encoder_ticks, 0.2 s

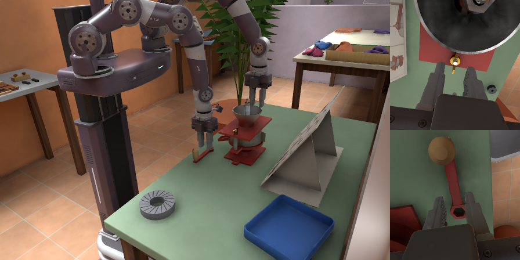R joints -39 59 33 79 -6 8 143, 355 46 44, 2 0 -100, -99 14 -2, 29. L joints 2 45 26 75 1 34 -99, 516 201 192, 0 -1 -100, -99 13 0, 29. Torso joints 846. Base. Camera 804 -874 622, -43 79 -44, 89 46 -4
1602,2723,2418,2947,1977,2142,3677,29,2066,2556,2342,2907,2055,2434,917,29,846,0,0,2048

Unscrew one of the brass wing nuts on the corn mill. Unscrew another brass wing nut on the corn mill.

1608,2615,2414,3023,1997,2182,3651,29,2065,2555,2343,2908,2052,2431,918,29,846,0,0,2048
